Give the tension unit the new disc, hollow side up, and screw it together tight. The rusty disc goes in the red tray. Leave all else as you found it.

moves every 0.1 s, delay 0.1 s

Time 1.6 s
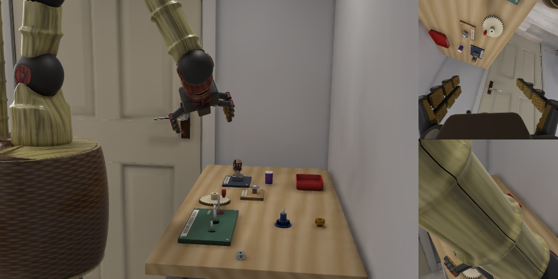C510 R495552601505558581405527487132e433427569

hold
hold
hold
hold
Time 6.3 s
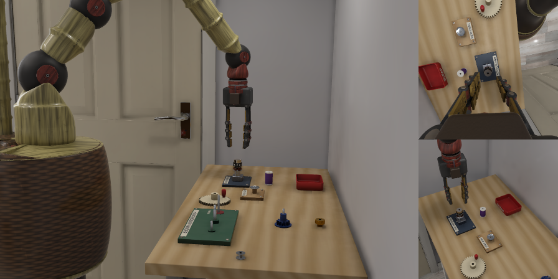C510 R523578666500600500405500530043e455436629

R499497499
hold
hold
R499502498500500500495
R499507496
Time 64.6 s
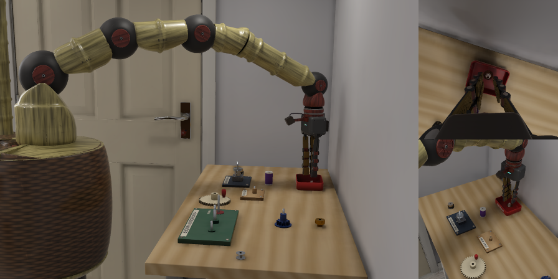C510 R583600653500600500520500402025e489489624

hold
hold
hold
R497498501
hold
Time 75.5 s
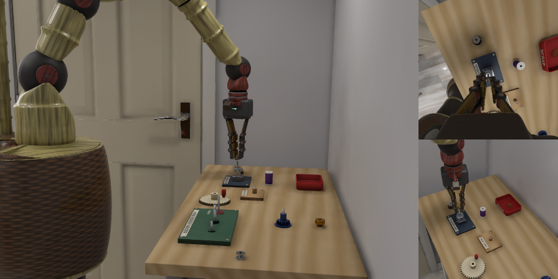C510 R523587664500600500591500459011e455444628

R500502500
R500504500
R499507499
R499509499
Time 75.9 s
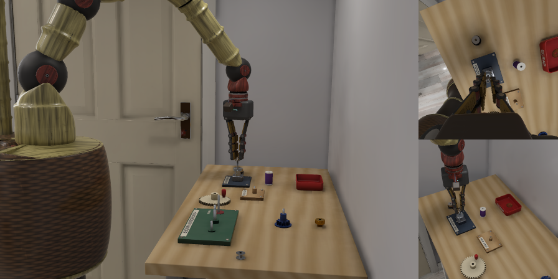C510 R523588665500600500591500459011e456445629

R499510499
R499510499
R499507499
R499504499
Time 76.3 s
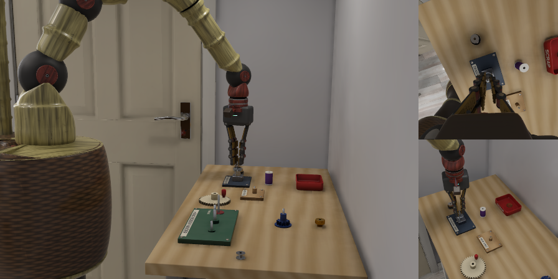C510 R523593665500600500591500459011e458448630

hold
hold
hold
R499499499500500500512
hold
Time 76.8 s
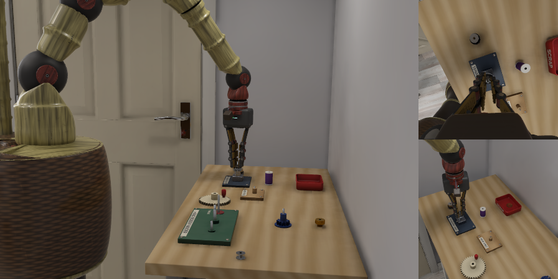C510 R523595665500600500591500459011e458449630

hold
hold
hold
hold
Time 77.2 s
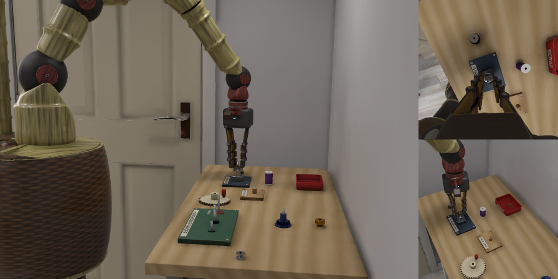C510 R523595665500600500591500459021e458449630

R499496499500499500500
R499493499500497500500
R500487500500493500500
R500482501500489500500
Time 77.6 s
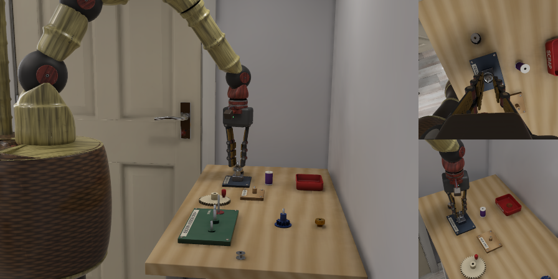C510 R523594664500600500592500462023e458448630

R500479507500486499514
R501481515500484500500
R502487524500483500500
R504494533500483500500
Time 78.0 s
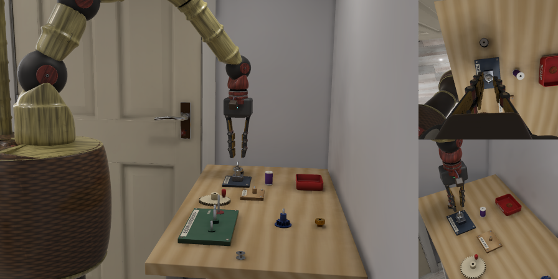C510 R524586669500600500598500482023e455445630

R504501537500482500500
R504506537500482500500
R503513532500483500500
R503518527501483500500
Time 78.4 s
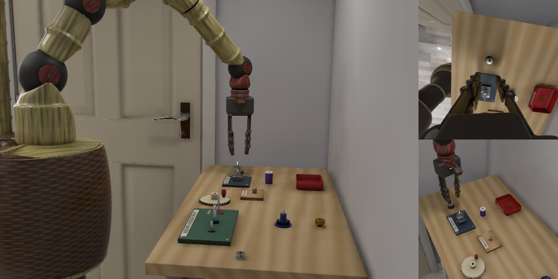C510 R525587682500600499600500504037e457450638

R502521519501483500500
R501520513501482499500
R500515507501483499500
R500510501501485500500
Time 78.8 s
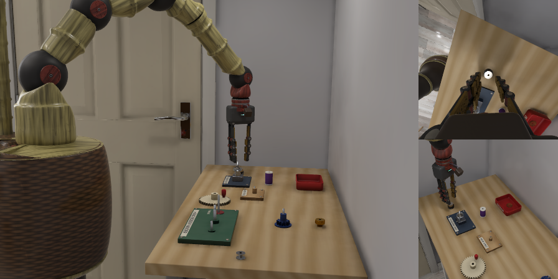C510 R527597692500600500595500533037e460458644

R500506499501488500500
R500503498500491500500
R500501499500495499500
R500499499
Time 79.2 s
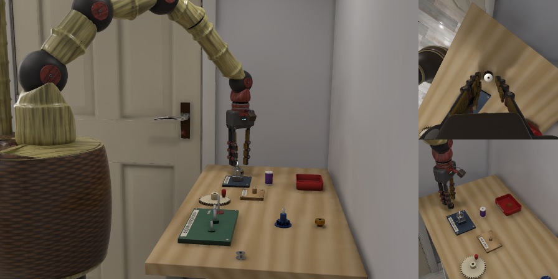C510 R527600693499600500588501548037e461461645

hold
hold
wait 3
R500499499
hold
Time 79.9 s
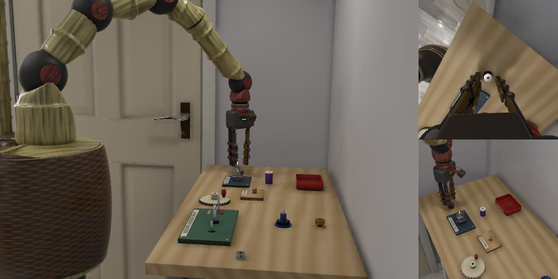C510 R527600693500600500588500548037e461461645

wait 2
R499500498
R499503498
R499507499
R500508499
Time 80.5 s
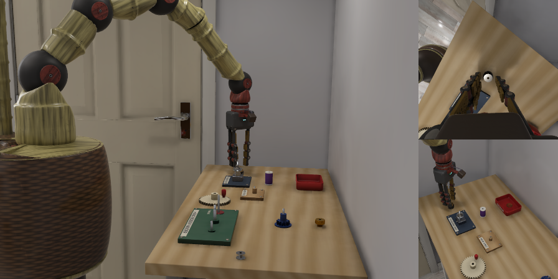C510 R527601692500600500588500548037e462462646

R500507499
R500503499
hold
hold
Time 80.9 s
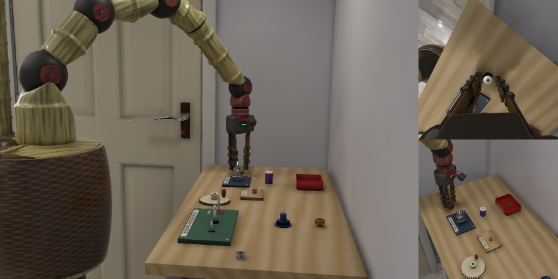C510 R527604693500600500588500548037e463464646

R499498498500500500476
hold
R500499499
hold
hold
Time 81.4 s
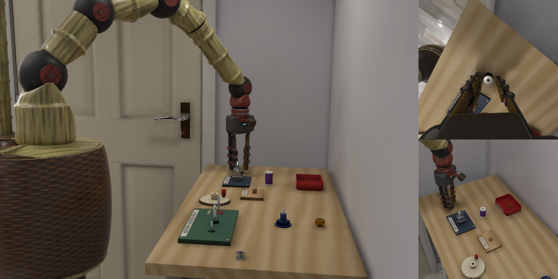C510 R527605692500600500588500548037e463464646

hold
hold
hold
hold
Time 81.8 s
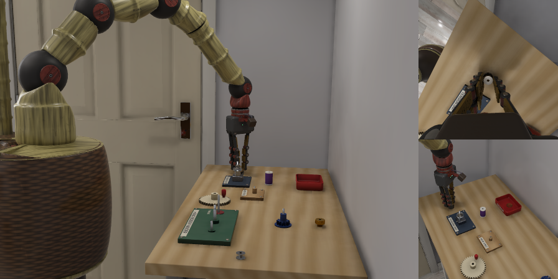C510 R527605693500600500588500548024e463464646

hold
hold
hold
R499494498500499500500
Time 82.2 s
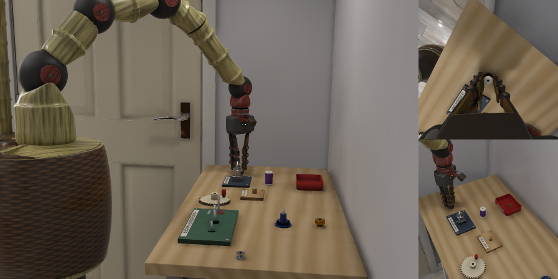C510 R527605693500600500588500548023e463464646

R499489496500497500500
R499479494500493500500
R498471491500490500500
R498464488500487500500
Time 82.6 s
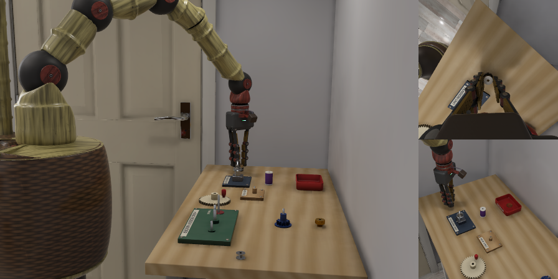C510 R526599691500600500584500554023e461461645

R498462485500484501500
R498464482500483501500
R497470478500482501500
R496480472499482500500
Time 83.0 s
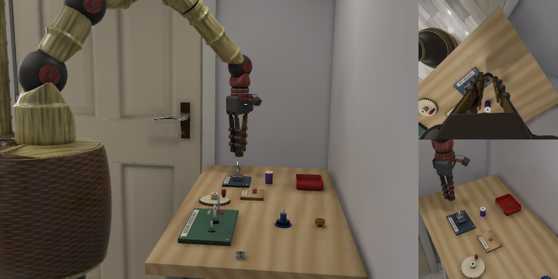C510 R526586686500600500572500569023e457451639

R496488466499483500500
R495495463500483500500
R495499464500483500500
R496502471499483500500
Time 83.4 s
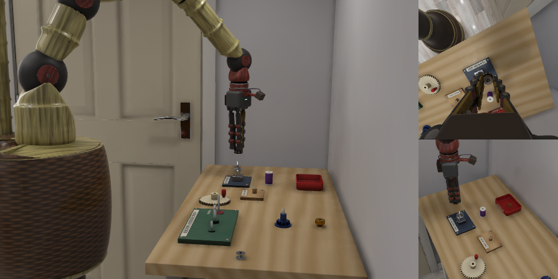C510 R524581671500600501549499587023e454444631

R498503481499483500500
R498505491499484500500
R499506497500486500500
R499504499500489500500
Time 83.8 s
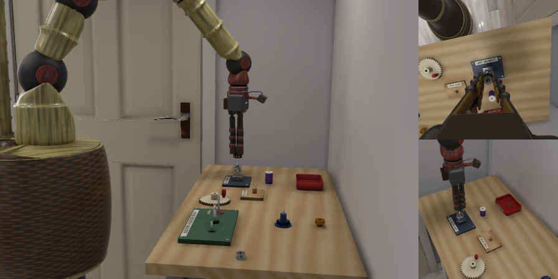C510 R523583665500600500527500596023e454442628

R499502499500493500500
R499500499
hold
hold
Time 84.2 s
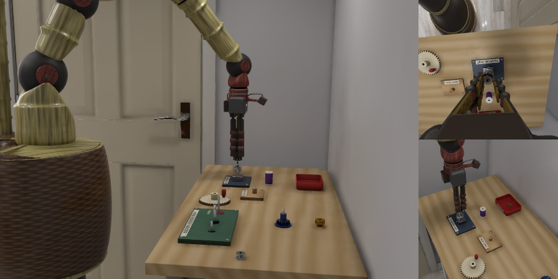C510 R523585665500600500519500598023e454443628

hold
hold
hold
R499498500
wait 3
R499499499
R499501499
R499503499
R499504499
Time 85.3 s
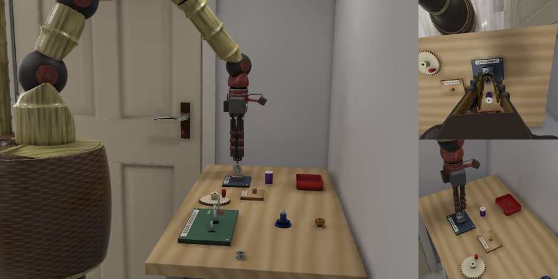C510 R523585665500600500519500598023e455444628

R499506499
R499507499
R499505500
R499503500
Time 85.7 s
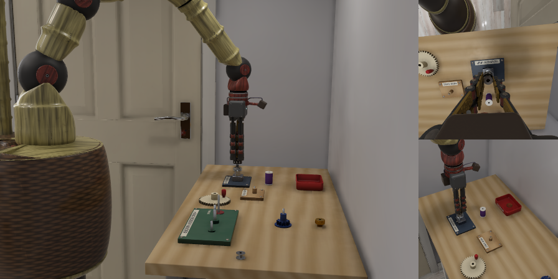C510 R523588665499600500519500598023e456445629

R499500499
hold
hold
R499500499500511500500
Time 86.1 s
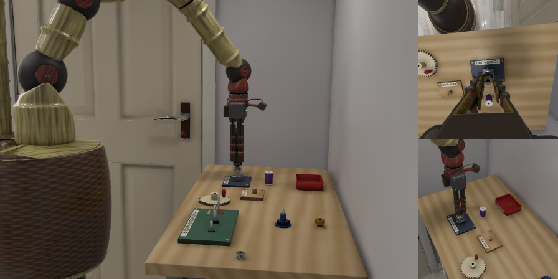C510 R523589665500600500519500598023e456446629

R499500499500524500500
R499500499500538500500
R499500499500548500500
R499500499501554500500
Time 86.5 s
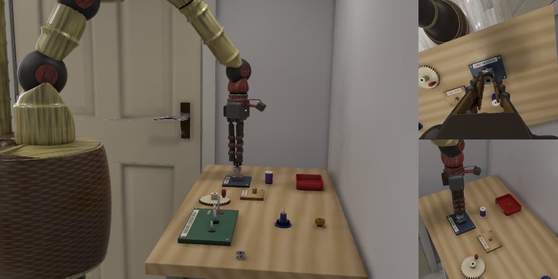C510 R523589665500600500540500591023e456446629

R499500500501556500500
R499500500501556500500
R499500500501555500500
R499500500501555500500
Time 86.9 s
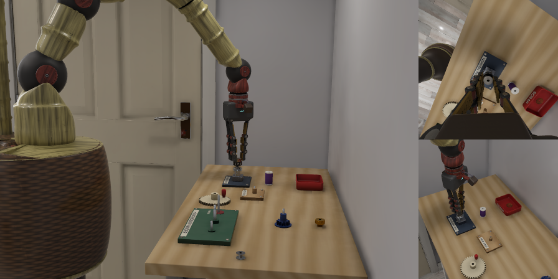C510 R523589665500600500593500538023e456446629

R499500500501556500500
R499500500501556500500
R499500500501556500500
R500500500501556500500
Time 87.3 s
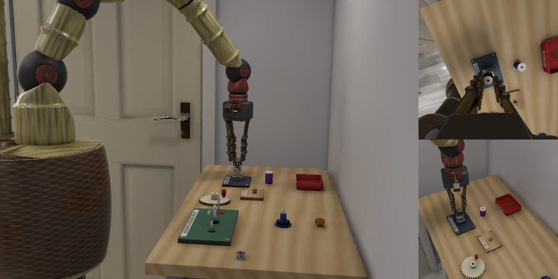C510 R523589665500600500592500460023e456446629

R500500500501555500500
R500500500501555500500
R500500500501556500500
R500500500501556499500
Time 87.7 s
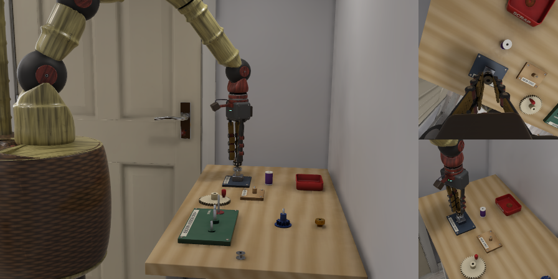C510 R523589665500600500527500404023e456446629

R500500500501556499500
R500500499501555499500
R500500499502555499500
R500500499502556499500
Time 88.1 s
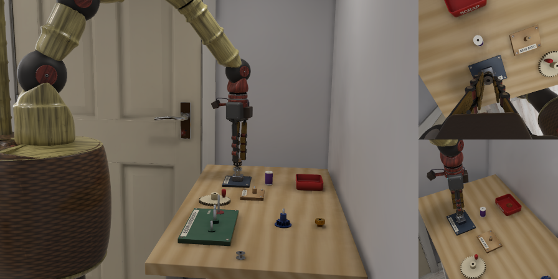C510 R523589665500600499458499409023e456446629

R500500499501556500500
R500500499501555500500
R500500499501555499500
R500500499501556499500
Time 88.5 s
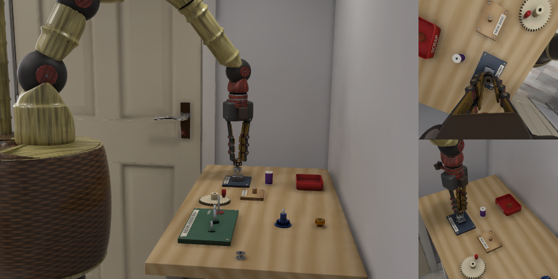C510 R523589665500600499406499466023e456446629

R500500499501556500510
R500500499500556500509
R499500499500552500500
R499500499500533499500
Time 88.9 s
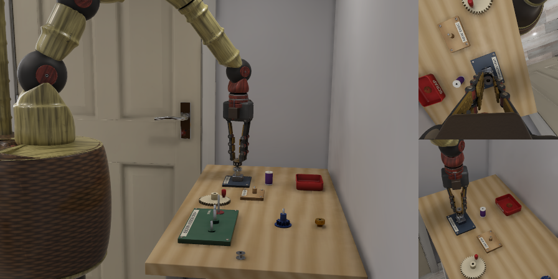C510 R523589665499600500415500552023e456446629

R499500499500513499500
hold
hold
hold
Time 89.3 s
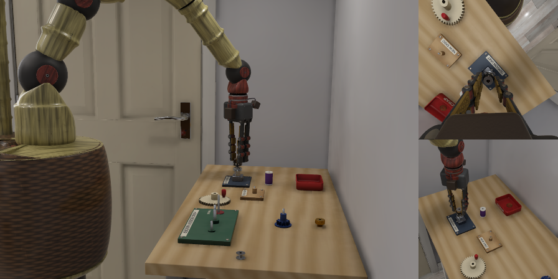C510 R523590665500600499434500575032e456446629

hold
R500498499500478500500
R500498499500456500500
R499498499500446500500
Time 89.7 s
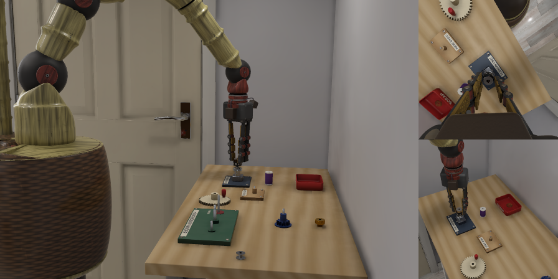C510 R523590665500600499420500559032e456446629

R499498499500445500500
R499498499500445500500
R499498499499445500500
R499499499499445500500
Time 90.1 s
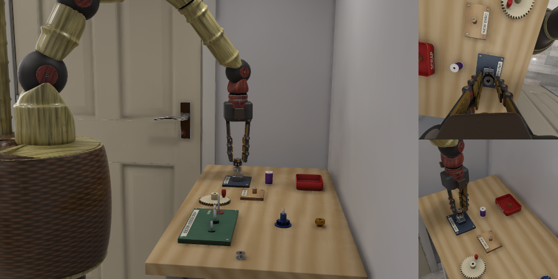C510 R523590665500600500400500494032e456446629

R499498500500444500500
R499498499500445500500
R500498499500445500500
R499499499499445500500
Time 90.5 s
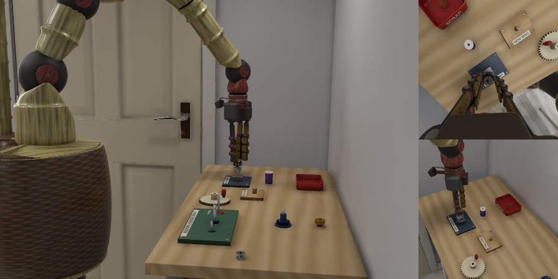C510 R523590665500600500442500418032e456446629

R499498499499445500500
R499498500500445500500
R500498499500445500500
R500498499500444500500
